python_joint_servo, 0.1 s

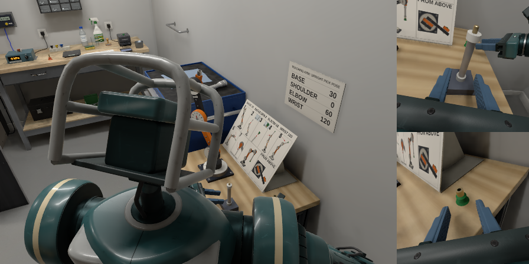R joints 25 45 -62 93 -27 -48 -87, 553 -281 36, 89 -13 -43, -14 -99 1, 46. L joints 24 8 -33 73 -100 43 -69, 531 -54 74, 36 -87 -34, -93 -38 0, 40. Torso joints 389. Base. Camera -293 -158 904, 83 18 -52, 18 -98 -5
right.servo_j([0.437, 0.787, -1.074, 1.616, -0.467, -0.841, -1.516])
right.gripper.move(0.046)
left.servo_j([0.411, 0.142, -0.574, 1.269, -1.739, 0.751, -1.207])
left.gripper.move(0.040)
torso.move(0.389)
base.move(0.000, 0.000, 0.000)

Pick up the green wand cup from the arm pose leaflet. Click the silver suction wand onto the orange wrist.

right.servo_j([0.453, 0.776, -1.074, 1.589, -0.459, -0.827, -1.523])
left.servo_j([0.421, 0.125, -0.579, 1.244, -1.739, 0.743, -1.216])
